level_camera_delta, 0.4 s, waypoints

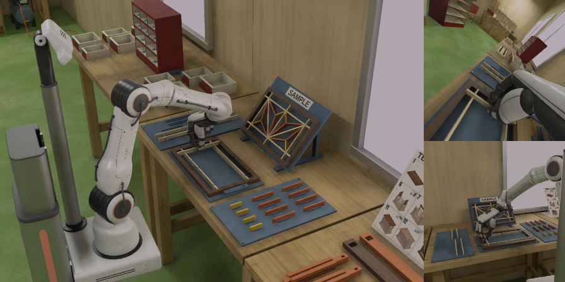R -80 1202 1978, -3 100 8, -46 -9 88, 0, tips 22 57 176, 34 78 177, 10 78 178, -15 61 79, -31 59 72. Base. Camera 1233, -1 51 86, 100 2 0

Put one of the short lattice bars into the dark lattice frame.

R500498500500500500502t500499500i500501500m500501500r500500500l500500501 B500500500
